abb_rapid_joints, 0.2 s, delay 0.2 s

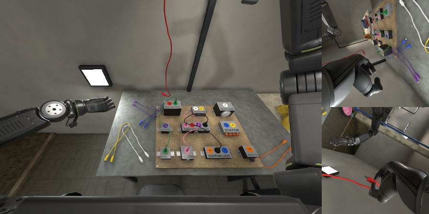R joints 94 33 -40 99 106 -64 -80, 486 -16 623, 76 58 -28, -61 79 0, 0, tips 15 30 90, 16 48 91, 5 37 53, -9 36 47, -18 35 42. L joints 25 85 -41 121 126 -18 -124, 491 260 220, 86 -13 -50, 15 99 0, 7, tips 14 -26 91, 15 -53 92, 5 -37 62, -8 -34 56, -18 -33 50. Torso joints 821. Base. Head 0 50. Camera 131 1 622, 64 0 -77, 0 -100 0
T_ROB_R: MoveAbsJ [93.7,32.5,-39.7,98.6,106.3,-63.6,-80.3], vmax, fine, tool0;
T_ROB_R: g_MoveTo 0.4;
T_ROB_R: Set_thumb [15.0,29.5,90.0];
T_ROB_R: Set_index [16.0,47.6,91.5];
T_ROB_R: Set_middle [5.4,37.5,52.6];
T_ROB_R: Set_ring [-8.7,36.0,46.7];
T_ROB_R: Set_little [-18.4,35.0,42.3];
T_ROB_L: MoveAbsJ [24.6,85.2,-41.0,120.9,125.7,-18.3,-123.8], vmax, fine, tool0;
T_ROB_L: g_MoveTo 6.8;
T_ROB_L: Set_thumb [14.2,-25.5,90.8];
T_ROB_L: Set_index [14.8,-53.4,91.7];
T_ROB_L: Set_middle [5.4,-36.5,62.4];
T_ROB_L: Set_ring [-8.2,-33.8,55.7];
T_ROB_L: Set_little [-18.0,-32.9,50.4];
Set_torso [821.4];
Set_base [0.0,0.0,0.0];
Set_head [0.1,50.0];

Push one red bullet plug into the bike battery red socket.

T_ROB_R: g_MoveTo 0.0;
T_ROB_R: Set_thumb [16.7,44.6,81.9];
T_ROB_R: Set_index [18.4,32.6,81.4];
T_ROB_R: Set_middle [5.4,37.5,52.5];
T_ROB_R: Set_ring [-8.8,36.2,46.4];
T_ROB_R: Set_little [-18.1,35.0,42.3];
T_ROB_L: g_MoveTo 7.3;
T_ROB_L: Set_thumb [14.2,-25.1,90.7];
T_ROB_L: Set_index [14.3,-53.6,92.1];
T_ROB_L: Set_middle [5.4,-36.5,62.5];
T_ROB_L: Set_ring [-8.2,-33.8,55.8];
T_ROB_L: Set_little [-17.9,-32.9,50.5];
Set_base [0.0,0.1,0.0];
Set_head [-0.1,50.1];
